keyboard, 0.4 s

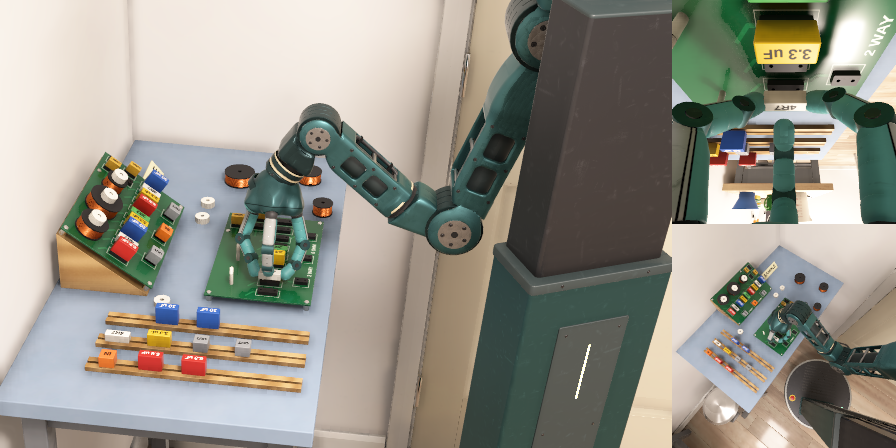R -43 903 1330, -3 91 -42, 83 -21 -52, 25, tips 0 -26 152, 24 14 152, -7 4 146. Base. Camera 949, 4 52 85, 100 -7 0

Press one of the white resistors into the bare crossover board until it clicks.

> d1 f16 s1 x18 thumb 0 6 -4 index -7 -4 -5 middle 7 -4 -5
